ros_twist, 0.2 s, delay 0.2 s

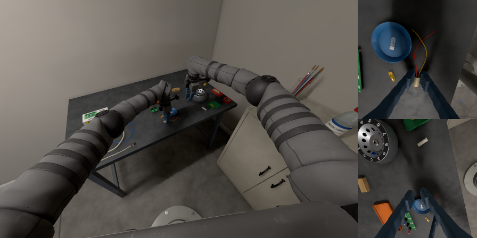R 744 -157 129, 20 6 -98, -95 -21 -21, 15. L 661 4 16, 0 0 -100, -93 -35 0, 12. Camera 99 -10 626, 68 -8 -73, -12 -99 0

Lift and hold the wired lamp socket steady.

right_twist: {linear: {x: 0.000, y: 0.000, z: 0.000}, angular: {x: 0.00, y: 0.00, z: 0.00}}
right_gripper: {position: 0.015}
left_twist: {linear: {x: -0.069, y: 0.043, z: 0.156}, angular: {x: -0.52, y: -0.35, z: -0.32}}
left_gripper: {position: 0.000}
